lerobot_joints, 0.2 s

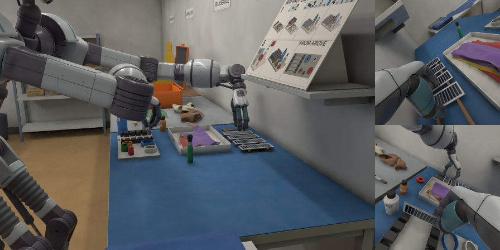R joints 101 -2 -96 117 34 -92 98, 437 330 89, -5 11 -99, 93 36 0, 0, tips 22 47 153, 31 65 155, 6 66 154. L joints 91 51 -58 56 108 -77 -78, 827 477 54, 1 -2 -100, -29 96 -2, 63, tips 21 -16 153, 30 -100 154, 6 -101 154. Torso joints 419. Base. Camera 847 -1097 455, -16 96 -25, 99 16 -2
{"right_j1.pos": 100.9, "right_j2.pos": -1.9, "right_j3.pos": -95.5, "right_j4.pos": 116.6, "right_j5.pos": 34.4, "right_j6.pos": -91.8, "right_j7.pos": 98.1, "right_grip.pos": 0, "right_thumb_x.pos": 21.9, "right_thumb_y.pos": 47.1, "right_thumb_z.pos": 152.9, "right_index_x.pos": 30.7, "right_index_y.pos": 64.7, "right_index_z.pos": 154.7, "right_middle_x.pos": 6.0, "right_middle_y.pos": 65.9, "right_middle_z.pos": 154.3, "left_j1.pos": 90.7, "left_j2.pos": 51.1, "left_j3.pos": -58.3, "left_j4.pos": 55.7, "left_j5.pos": 107.9, "left_j6.pos": -77.5, "left_j7.pos": -78.0, "left_grip.pos": 53, "left_thumb_x.pos": 21.0, "left_thumb_y.pos": -16.4, "left_thumb_z.pos": 153.1, "left_index_x.pos": 29.7, "left_index_y.pos": -99.6, "left_index_z.pos": 154.4, "left_middle_x.pos": 5.8, "left_middle_y.pos": -100.5, "left_middle_z.pos": 154.1, "t1.pos": 418.8, "forward.pos": 0.0, "left.pos": 0.0, "turn_left.pos": 0.0}

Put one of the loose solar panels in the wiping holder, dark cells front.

{"right_j1.pos": 99.3, "right_j2.pos": -1.6, "right_j3.pos": -95.0, "right_j4.pos": 116.5, "right_j5.pos": 33.3, "right_j6.pos": -92.3, "right_j7.pos": 97.1, "right_grip.pos": 0, "right_thumb_x.pos": 24.5, "right_thumb_y.pos": 64.1, "right_thumb_z.pos": 146.9, "right_index_x.pos": 29.6, "right_index_y.pos": 53.8, "right_index_z.pos": 150.4, "right_middle_x.pos": 5.8, "right_middle_y.pos": 60.6, "right_middle_z.pos": 152.2, "left_j1.pos": 90.4, "left_j2.pos": 51.0, "left_j3.pos": -58.4, "left_j4.pos": 55.5, "left_j5.pos": 107.9, "left_j6.pos": -77.2, "left_j7.pos": -78.3, "left_grip.pos": 53, "left_thumb_x.pos": 21.2, "left_thumb_y.pos": -17.0, "left_thumb_z.pos": 153.1, "left_index_x.pos": 29.7, "left_index_y.pos": -99.8, "left_index_z.pos": 154.4, "left_middle_x.pos": 5.8, "left_middle_y.pos": -100.6, "left_middle_z.pos": 154.0, "t1.pos": 419.8, "forward.pos": 0.1, "left.pos": 0.2, "turn_left.pos": 0.0}
